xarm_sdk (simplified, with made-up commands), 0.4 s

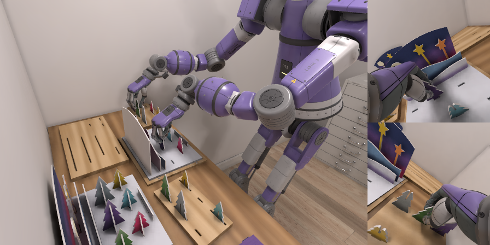R 528 -353 869, 9 1 -100, 98 16 9, 13, tips 15 33 124, 24 60 125, 7 61 126, -10 40 66. L 504 -67 865, 8 -2 -100, -98 -19 -8, 0, tips 13 -40 124, 23 -53 125, 6 -54 125, -10 -44 55. Base. Camera 697 573 1337, -35 -78 -52, -92 39 3
right.set_servo_cartesian([527.8, -352.9, 868.8, 175.1, 0.3, 99.2])
right.set_gripper_position(111)
right.move_thumb(15.1, 33.1, 123.9)
right.move_index(24.1, 60.3, 124.9)
right.move_middle(6.8, 60.8, 125.7)
right.move_ring(-9.8, 40.3, 66.0)
left.set_servo_cartesian([503.8, -67.5, 865.2, -175.5, -2.2, -79.4])
left.set_gripper_position(0)
left.move_thumb(13.5, -40.3, 123.8)
left.move_index(23.3, -53.2, 125.4)
left.move_middle(6.0, -53.9, 125.0)
left.move_ring(-10.2, -43.6, 55.5)
base.move(0.0, 0.0, 0.0)

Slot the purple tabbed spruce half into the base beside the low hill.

right.set_servo_cartesian([527.7, -353.0, 868.7, 175.1, 0.3, 99.2])
right.move_thumb(15.2, 32.6, 124.0)
right.move_index(24.1, 60.4, 124.9)
right.move_ring(-9.8, 40.3, 66.1)
left.set_servo_cartesian([503.6, -66.8, 849.7, -175.4, -2.3, -79.4])
left.move_thumb(16.0, -52.7, 119.6)
left.move_index(21.6, -47.0, 122.4)
left.move_middle(5.5, -47.2, 121.5)
left.move_ring(-10.2, -43.7, 55.5)
base.move(0.2, 0.0, 0.0)
